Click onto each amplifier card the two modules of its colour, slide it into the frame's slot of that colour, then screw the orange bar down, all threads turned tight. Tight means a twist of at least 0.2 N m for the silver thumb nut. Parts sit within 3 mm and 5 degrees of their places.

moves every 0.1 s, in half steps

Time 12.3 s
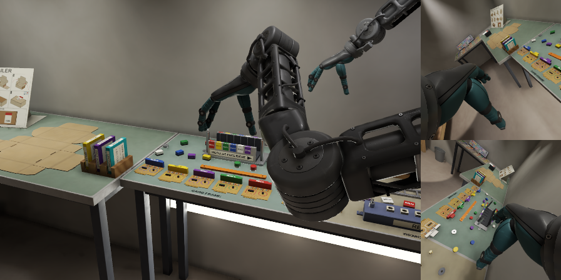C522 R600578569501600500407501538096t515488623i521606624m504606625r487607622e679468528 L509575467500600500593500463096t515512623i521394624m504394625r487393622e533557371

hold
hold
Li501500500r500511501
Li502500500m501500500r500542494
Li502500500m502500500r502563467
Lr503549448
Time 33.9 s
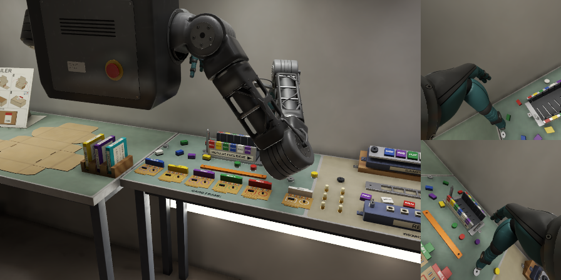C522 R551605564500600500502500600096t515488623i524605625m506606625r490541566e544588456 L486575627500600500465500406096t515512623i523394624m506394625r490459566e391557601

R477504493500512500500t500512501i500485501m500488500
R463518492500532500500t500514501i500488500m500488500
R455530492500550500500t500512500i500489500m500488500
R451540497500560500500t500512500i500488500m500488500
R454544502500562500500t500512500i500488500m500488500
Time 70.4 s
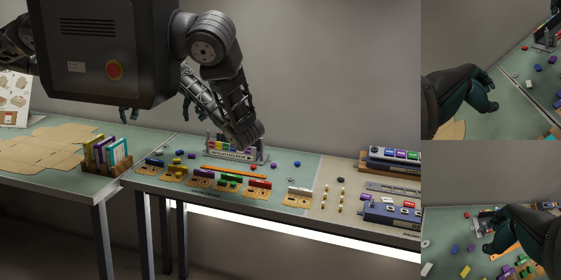C522 R485612598486599509587508550044t515518625i523577626m506577626r490540565e525594516 L418621613500600502453502412033t515477625i524429625m507429625r490460566e320550572

R600454521499468494500t500503500i500495500m500496500e583468487 L554522474502480499500
R604464514500468496500t500504500e582468473 L554524474502480499500
R607476507500468496500t500503500i500498500m500498500e584468458 L553524475502480499500
R609486499501468495500t501513498i500494499m500494499r500500498e582466446 L553524475502480499500
R610496492501470495500t500500499i501500500m500499500r500500501e579464433 L553524475503480501500
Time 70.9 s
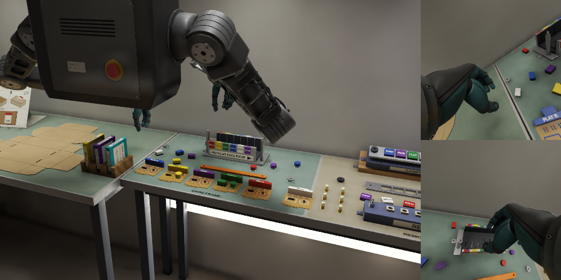C522 R511604601489599505570505572032t515525624i523572625m506572625r490540565e546586508 L431626607501600504469504405033t515477625i524429625m507429625r490460566e333566575

R609508483500470496500t500497500r500500501e575462424 L554526474503480501500
R605520473499468494500i500502500 L553526472503480501500
R601530466500468493500 L552526473502480499500
R593542460501468495500 L551526476502480499500
R588550456500468496500 L551528476502480499500
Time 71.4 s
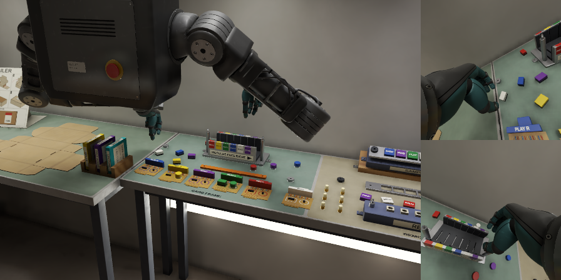C522 R537610594493600502547502588035t515522624i524572625m506572625r490540566e562575487 L444633601500600506486506401033t515477625i524429625m507429625r490460566e349581575

R580560454500468496500 L553528475503482501500
R572570453500470496500 L553528475503482501500
R559582455500470496500 L551528476503480501500
R551588457500468496500 L548530475502480499500e570530483
R539596464501468495500 L549532477502480499500e570526483
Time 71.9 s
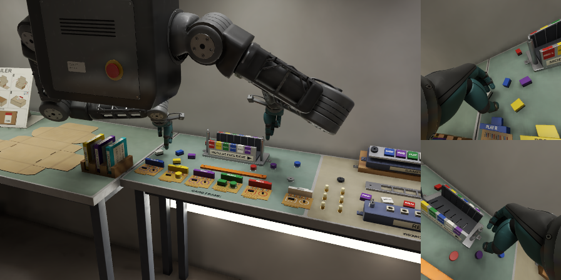C522 R554628583497600499521501598035t515522624i524572625m506572625r490540566e569564471 L457640595499600508503508400033t515477625i524429625m507429625r490460566e367592570

R528600473501470495500 L546532479502482499500
R514590484500476496500 L538530482502484499500
R506568491500482496500 L525526487502488499500
R502538499 L513516494
R500514500
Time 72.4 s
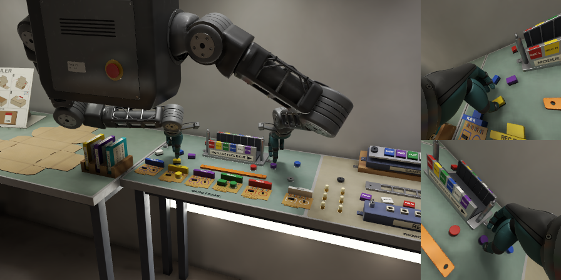C522 R559647578500600499503501600035t515522624i524572625m506572625r490540566e568566471 L465647591498600509515509402033t515477625i524429625m507429625r490460566e379596566

L498502501
hold
hold
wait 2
L499498503
hold
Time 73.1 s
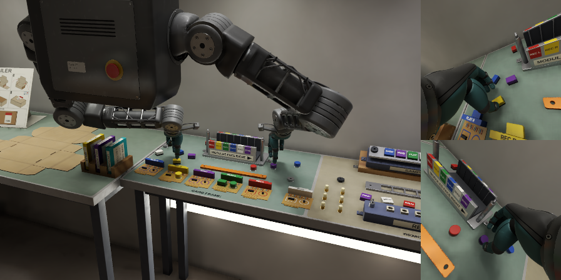C522 R559647578501600499503501600035t515522624i524572625m506572625r490540566e568566471 L465647591498600509514509401033t515477625i524429625m507429625r490460566e379596566

hold
hold
L500518496501498502500t500495500i500505500m500504501
L499536494
L499538494t500495500i500505500m500505500
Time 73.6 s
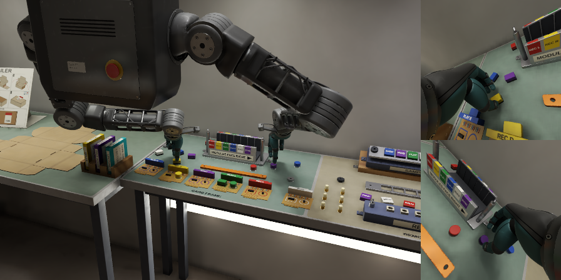C522 R559647578501600499503501600035t515522624i524572625m506572625r490540566e568567471 L465652590497600510515510402025t515473625i524433625m507433626r490460566e380597565

L499526498t500495500i500505500m500506500
L501512502t500496500i500505500m500506500
Lt500496500i500505500m500505500
L500500500t500500499i500505500
Lt501493498i499503499m499503498
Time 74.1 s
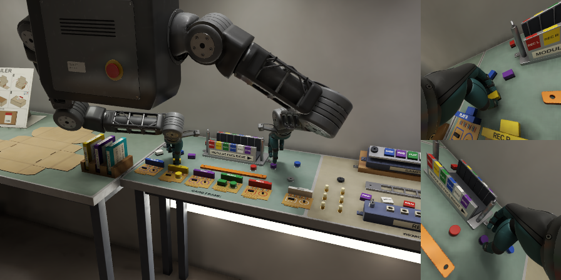C522 R559647578501600499503501600035t515522624i524572625m506572625r490540566e568566471 L465654591498600510515510402016t515471625i524439626m507439626r490460566e380597564

Lt501484495i498505498m499506497r500500497
Lt502478493i498507497m499509496
Li499508497r500500497
Li499509496r500500497
Li499509497
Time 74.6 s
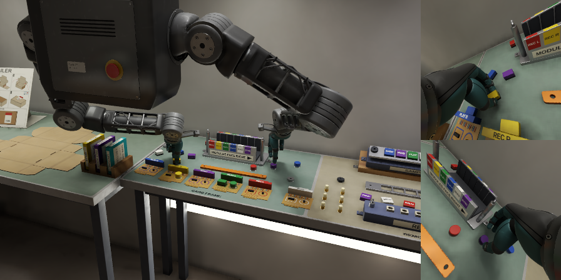C522 R559647578501600499503501600035t515522624i524572625m506572625r490540566e568566471 L465654591498600510515510402014t515468624i524439625m506439625r490460561e380597564

L500498500r500500497
L500494500
L500484496500504500500r500499497
L498468489500512500500e486492516
L493456474502520499500e474488518
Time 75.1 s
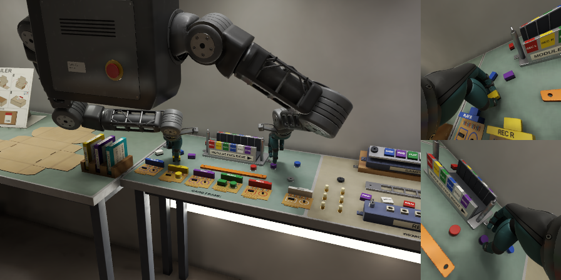C522 R559647578501600499503501600035t515522624i524572625m506572625r490540566e568567471 L465650589498600510510510401014t515468624i524439625m506439625r490459557e378597565

L489450451502528499500r500499499
L486456427503534501500
L485470413503536501500
L485492411502536499500r500499499e466496495
L484512412502534499500e468498494
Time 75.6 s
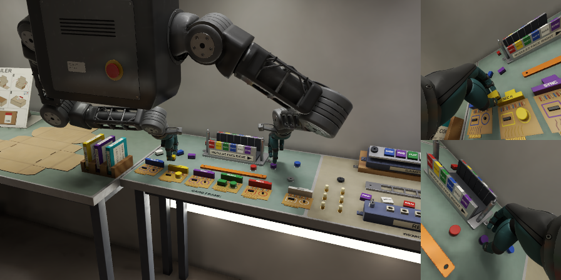C522 R559647578500600499503501600035t515522624i524572625m506572625r490540566e568566471 L461642570502599512481512403014t515468624i524439625m506439625r490457556e369595566

L486530427500534500500
L491540451500530500500
L496536479500522500500
L499520494502512499500
hold
